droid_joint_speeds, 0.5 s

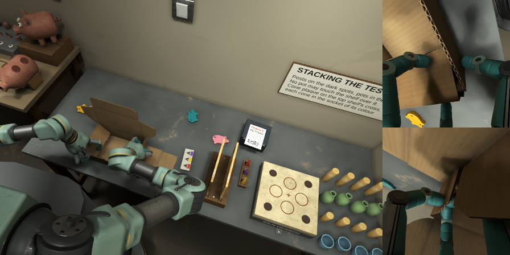R joints 48 35 -89 112 37 -92 24, 496 -136 46, 62 0 -78, 0 100 0, 0, tips 0 -11 131, 5 4 132, -6 4 131. L joints 39 28 -66 110 74 -105 103, 423 72 40, 16 -16 -97, -99 -3 -16, 51, tips 0 34 140, 30 -17 140, -27 -16 140. Torso joints 438. Base. Camera 34 -431 1034, 54 10 -84, 26 -96 6

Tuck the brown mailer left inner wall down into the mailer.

[-0.01, 0.00, -0.01, -0.02, -0.03, 0.03, -0.01, 1.00, 0.000, 0.000, 0.000, 0.000, 0.000, 0.000, 0.000, 0.000, 0.000, 0.01, 0.00, -0.04, 0.01, -0.01, -0.05, -0.01, 0.68, 0.000, -0.002, -0.002, -0.003, 0.001, -0.005, 0.004, 0.001, -0.006, 0.000, 0.000, 0.000, 0.000]
